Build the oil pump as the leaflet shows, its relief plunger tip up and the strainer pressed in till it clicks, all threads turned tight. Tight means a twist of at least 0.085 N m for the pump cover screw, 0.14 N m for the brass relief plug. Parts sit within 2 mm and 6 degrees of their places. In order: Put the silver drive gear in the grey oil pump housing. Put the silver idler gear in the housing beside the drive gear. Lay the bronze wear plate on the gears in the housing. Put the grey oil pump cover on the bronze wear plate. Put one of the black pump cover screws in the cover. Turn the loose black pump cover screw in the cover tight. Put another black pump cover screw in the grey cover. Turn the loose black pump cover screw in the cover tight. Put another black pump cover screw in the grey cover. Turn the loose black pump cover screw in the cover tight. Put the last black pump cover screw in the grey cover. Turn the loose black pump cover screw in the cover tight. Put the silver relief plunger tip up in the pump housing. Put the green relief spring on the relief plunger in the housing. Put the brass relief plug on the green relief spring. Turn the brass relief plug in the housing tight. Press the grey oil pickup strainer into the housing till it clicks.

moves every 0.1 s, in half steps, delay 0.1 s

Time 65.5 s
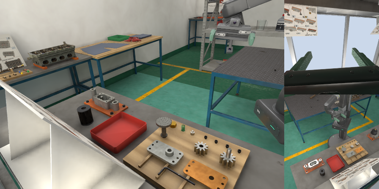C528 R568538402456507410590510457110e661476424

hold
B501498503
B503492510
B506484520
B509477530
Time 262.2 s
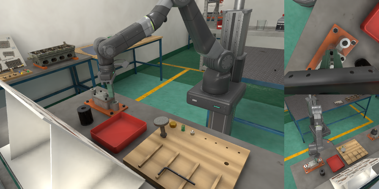C528 R455604443500600499484499401008e535501462

R502496502500618500500
R502496502500618500500
R502496502502618500500
R502496500502618500500
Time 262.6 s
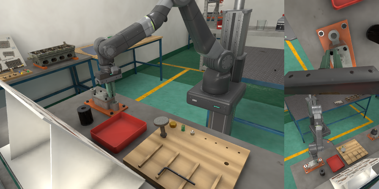C528 R455604443500600500408500461008e535501462

R502496500502618500500
R500496500500618502500
R500496500500618502500
R500494500502620500500
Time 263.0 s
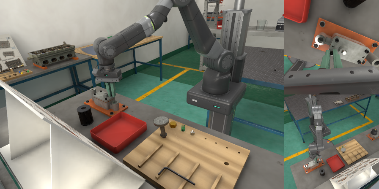C528 R455604443500600500407500537008e535501462

R500494500502620500500
R500494502500618502500
R500494502500618504500
R498494502502618502500
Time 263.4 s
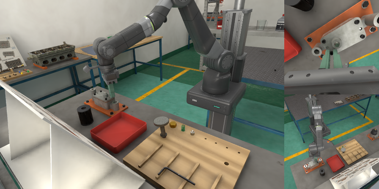C528 R456604443501600500472500596008e534501462

R498494502502618500500
R498494502502618502500
R500494502502618502500
R500492502502618502500
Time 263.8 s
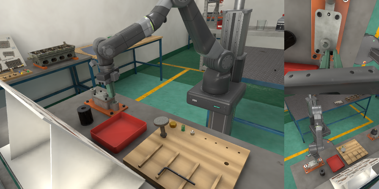C528 R456604443501600500566499575008e534501462

R500492504502618502500
R500492504502618502500
R500492504502618502500
R500492504502618502500
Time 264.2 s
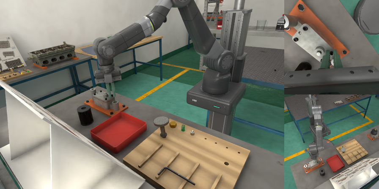C528 R455604442501600499600499506008e534501462

R500492504502620502500
R500492504502612502510
R502492504502568500505
R502492504502524500500
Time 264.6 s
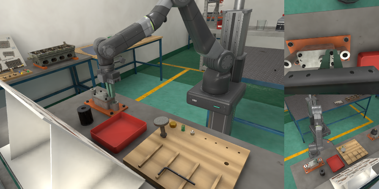C528 R455604443500600499564499423008e534501462

hold
hold
hold
R502498498500490500500
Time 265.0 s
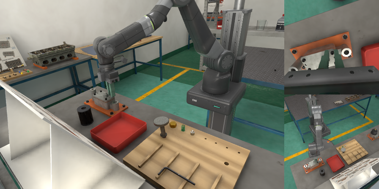C528 R455603443500600499560499420014e535501462

R502498500500448500500
R502498500500406500500
R504498500498386500500
R502498496498382500500
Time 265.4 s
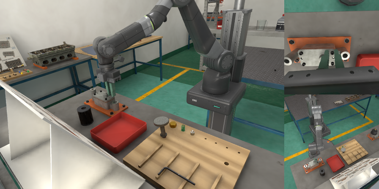C528 R455603444501600500590499457014e534501463

R502498496498380500500
R502498500498382500500
R504498502498382500500
R502498500498382500500
